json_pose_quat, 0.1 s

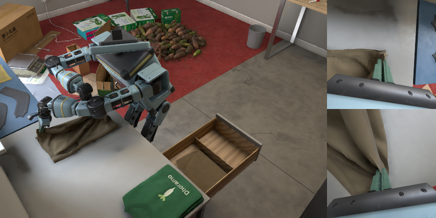R 340 -47 233, 1 0 -100, -26 -97 0, 3. L 640 -108 253, 32 -17 -93, -19 -97 12, 4. Base. Camera 913 1281 1558, -50 -54 -68, -75 66 2
{"right": {"position": [0.340, -0.047, 0.233], "rotation": [0.000, 0.992, -0.129, 0.004], "gripper": 0.003}, "left": {"position": [0.640, -0.108, 0.253], "rotation": [0.075, 0.979, -0.085, 0.168], "gripper": 0.004}, "base": [0.000, 0.000, 0.000]}

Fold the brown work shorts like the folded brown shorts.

{"right": {"position": [0.340, -0.050, 0.227], "rotation": [-0.002, 0.990, -0.138, 0.001], "gripper": 0.001}, "left": {"position": [0.643, -0.110, 0.245], "rotation": [0.079, 0.978, -0.085, 0.176], "gripper": 0.000}}
